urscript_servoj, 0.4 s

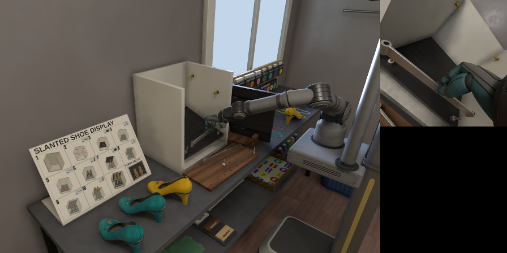R joints -89 58 -62 89 11 19 51, 525 345 163, 28 0 -96, 96 -2 28, 0, tips 13 31 105, 20 42 105, 5 44 105. Torso joints 573. Base. Camera -153 1293 773, 57 -69 -45, -76 -65 2
servoj([-1.5477, 1.0101, -1.0734, 1.5571, 0.2001, 0.3368, 0.8927])
rq_move(255)
set_thumb([0.013, 0.031, 0.105])
set_index([0.020, 0.042, 0.105])
set_middle([0.005, 0.044, 0.105])
set_torso([0.573])
set_base([0.000, 0.000, 0.0000])

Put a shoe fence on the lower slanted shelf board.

servoj([-1.5392, 1.0332, -1.0738, 1.5512, 0.2019, 0.3210, 0.9012])
set_thumb([0.016, 0.051, 0.098])
set_index([0.018, 0.034, 0.103])
set_middle([0.005, 0.037, 0.101])
set_base([0.000, 0.000, -0.0001])
